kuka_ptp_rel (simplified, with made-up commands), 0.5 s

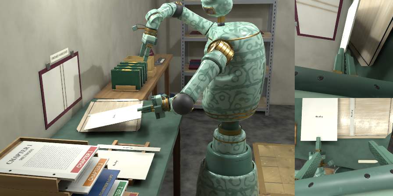R joints 129 6 -101 92 -100 88 -144, 463 58 340, 28 12 -95, 38 -93 0, 110. L joints 48 50 -95 127 -3 -112 50, 453 223 96, 96 17 -21, -20 -4 -98, 1. Torso joints 336. Base. Camera 34 1959 749, 20 -93 -31, -98 -20 -3

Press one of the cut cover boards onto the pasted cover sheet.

R: PTP_REL {A1 -0.05, A2 -0.09, A3 -0.02, A4 -0.02, A5 -0.03, A6 -0.03, A7 0.07}
L: PTP_REL {A1 0.73, A2 -11.32, A3 2.78, A4 -8.72, A5 4.47, A6 -0.98, A7 -2.52}
L: GRIP(0.2)
